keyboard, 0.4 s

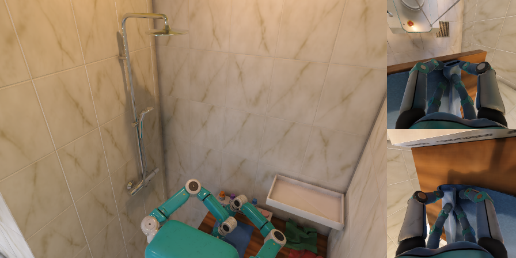R 203 1327 1150, -41 88 23, 22 34 -92, 30, tips 0 -28 123, 28 0 124, 0 15 126, -7 0 123. L 114 1329 975, -40 89 22, -89 -32 -31, 30, tips 0 28 123, 28 0 123, 0 -15 126, -7 0 124. Base. Camera 1357, 0 49 87, 100 0 0

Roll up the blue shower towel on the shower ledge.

R> d2 f1 s1 j1 x15 L> d1 f2 s1 i1 x15
